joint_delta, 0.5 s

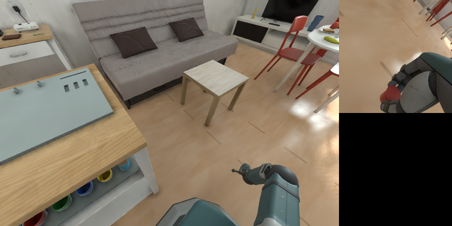R joints -4 95 72 -27 0, 629 56 74, 5 0 -100, 100 7 5, 23, tips 15 27 125, 22 65 125, 4 65 125. Torso joints 199. Base. Head 46 49. Camera -5 229 1148, 46 47 -75, 72 -70 0

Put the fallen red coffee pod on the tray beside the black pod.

R445338659505501485t500505499i500497499m500498499 B500500500
